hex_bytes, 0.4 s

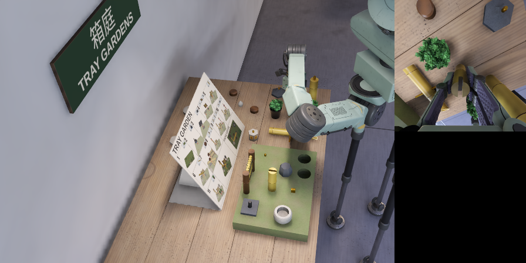R 273 1178 1336, 0 100 0, 71 0 71, 27. Base. Camera 2091, -7 69 72, 100 10 0

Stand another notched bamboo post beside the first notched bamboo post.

7DD7CD714800800800FF1800800800
